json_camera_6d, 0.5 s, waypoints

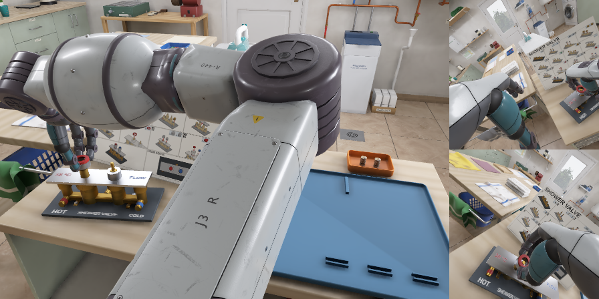R -338 20 779, 1 86 51, 9 -51 86, 27, tips 21 34 153, 33 80 155, 9 82 154. L -560 -127 678, 1 86 51, -22 50 -84, 119, tips 21 14 152, 30 -130 154, 6 -130 154. Camera 547, -1 -86 -51
{"right": {"position": [-0.338, 0.020, 0.779], "rotation": [-0.996, -0.041, 0.081, 0.091, -0.510, 0.856], "gripper": 0.027, "thumb": [0.021, 0.034, 0.153], "index": [0.033, 0.080, 0.155], "middle": [0.009, 0.082, 0.154]}, "left": {"position": [-0.560, -0.127, 0.678], "rotation": [0.976, 0.104, -0.192, -0.218, 0.502, -0.837], "gripper": 0.119, "thumb": [0.021, 0.014, 0.152], "index": [0.030, -0.130, 0.154], "middle": [0.006, -0.130, 0.154]}}

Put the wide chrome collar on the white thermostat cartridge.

{"right": {"position": [-0.337, 0.028, 0.784], "rotation": [-0.995, -0.047, 0.090, 0.102, -0.512, 0.853], "gripper": 0.013, "thumb": [0.024, 0.055, 0.147], "index": [0.032, 0.069, 0.151], "middle": [0.008, 0.071, 0.150]}, "left": {"position": [-0.560, -0.127, 0.677], "rotation": [0.976, 0.104, -0.192, -0.218, 0.503, -0.837], "gripper": 0.119, "thumb": [0.021, 0.014, 0.152], "index": [0.030, -0.130, 0.154], "middle": [0.006, -0.130, 0.154]}}
